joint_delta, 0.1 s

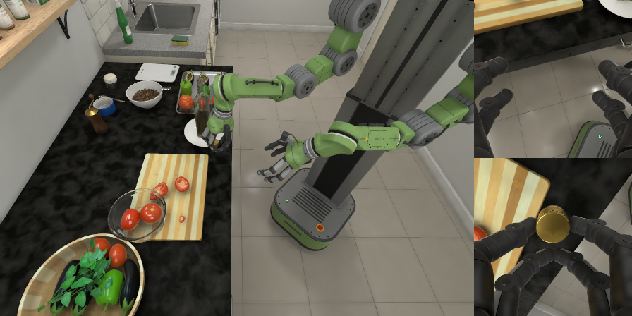R joints 16 -5 65 49 42 -123 -136, 555 -337 111, 17 -5 -98, -94 31 -17, 26, tips 18 -21 146, 18 21 146, -18 5 146, -18 -5 146. L joints -26 -25 79 53 50 -84 78, 513 -127 166, 33 -61 -72, -88 -47 0, 89, tips 19 53 146, 18 -53 146, -18 -53 146, -18 53 146. Torso joints 778. Camera 940 115 791, -46 -41 -79, -70 71 4

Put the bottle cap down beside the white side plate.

R498538450439501503502485t500512496i502482494m500484492r500516492 L523504510490517465497500t500500500i500499500m500500500r500500500
